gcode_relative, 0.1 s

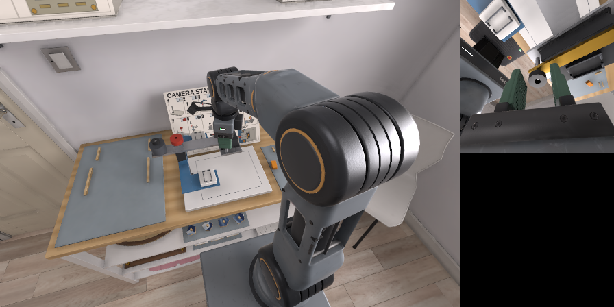R 433 48 296, -1 0 -100, 93 -38 -1, 37. Base. Head -15 50. Camera 14 147 737, 62 -17 -77, -26 -97 0

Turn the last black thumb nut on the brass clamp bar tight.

G91 G1 X0.0 Y0.0 Z0.0 A-0.1 B0.0 C11.9 S36.8
